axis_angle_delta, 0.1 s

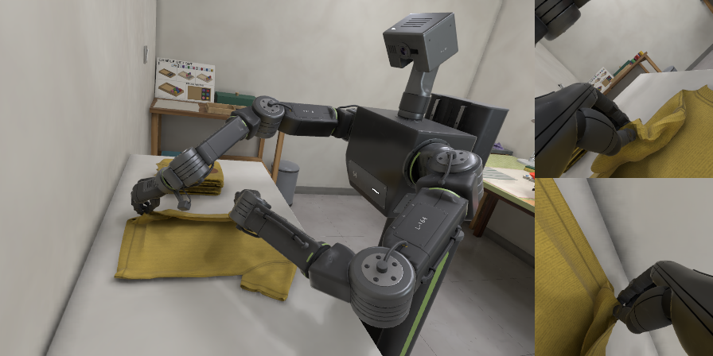R 685 -74 40, 0 -50 -87, 100 0 0, 0, tips 15 40 101, 17 50 107, 4 43 104, -10 40 103, -23 41 92. L 418 -45 50, -10 -50 -86, 17 84 -51, 0, tips 14 -38 103, 16 -49 106, 4 -47 105, -11 -40 102, -23 -42 92. Base. Camera 620 701 472, -28 -89 -37, -96 24 15

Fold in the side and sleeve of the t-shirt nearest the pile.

right position: 0.0 0.8 -0.9; rotation: -1.00 0.01 0.00 3.6; thumb: 0.2 2.2 -1.3; index: -0.1 -2.2 -1.0; middle: 0.0 -0.6 -0.3; ring: 0.0 0.0 0.0; little: 0.0 0.0 0.0
left position: 0.0 1.3 -1.5; rotation: -0.66 0.09 -0.75 4.6; thumb: 0.3 -2.4 -1.4; index: 0.0 2.2 -1.0; middle: 0.1 0.8 -0.4; ring: 0.0 0.0 0.0; little: 0.0 0.1 0.0
base: 0.0 0.0 0.0
